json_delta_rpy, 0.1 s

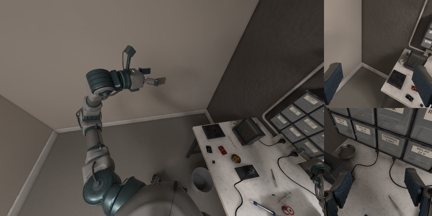R 475 -592 355, 78 -41 -48, -47 -89 0, 76. L 438 193 644, 82 -51 -26, -51 -86 7, 96. Base. Camera 68 26 905, 60 24 -76, 36 -93 0

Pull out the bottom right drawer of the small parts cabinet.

{"right": {"position": {"x": 3.4, "y": -18.0, "z": -7.4}, "rotation": {"roll": 0.9, "pitch": 0.9, "yaw": -5.7}}}
